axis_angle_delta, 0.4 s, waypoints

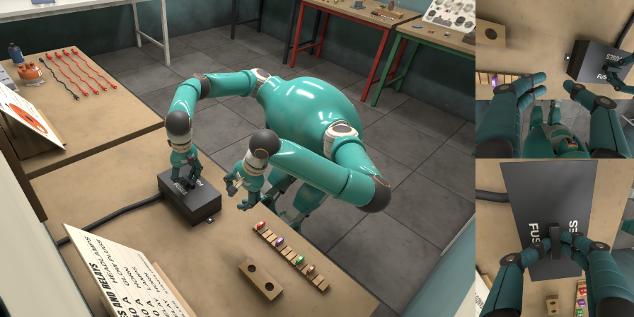R 582 34 897, -8 -1 -100, -99 -13 8, 10, tips 0 -13 145, 12 14 146, -12 14 146. L 526 234 968, 8 -25 -96, 28 -92 27, 26, tips 0 22 145, 12 -21 146, -12 -20 146. Base. Camera 906 717 1641, -46 -60 -65, -82 57 6

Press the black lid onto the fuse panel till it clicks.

right position: 0.0 0.0 0.0; gripper: 1.9; thumb: 0.0 -0.5 0.0; index: 0.0 0.5 0.0; middle: 0.0 0.5 0.0
left position: 0.0 0.0 0.0; rotation: 0.17 0.45 0.87 0.3; gripper: 2.5; thumb: 0.0 0.0 0.0; index: 0.0 0.0 0.0; middle: 0.0 0.0 0.0
base: 0.0 0.1 0.0
